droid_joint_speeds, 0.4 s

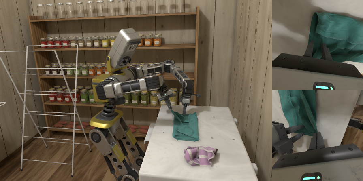R joints 102 -5 -101 99 -100 78 -8, 374 113 919, 34 5 -94, -86 -39 -33, 2. L joints 100 31 -112 88 -74 77 60, 469 143 877, -11 -1 -99, 13 -99 0, 27. Torso joints 368. Base. Camera 724 -1401 1535, -35 89 -30, 93 36 -4

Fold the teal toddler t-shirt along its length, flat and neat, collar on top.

[0.00, 0.00, 0.00, 0.00, 0.00, 0.00, 0.00, 0.98, -0.04, -0.03, -0.01, -0.02, -0.03, -0.03, 0.02, 0.86, 0.000, 0.000, 0.000, 0.000]
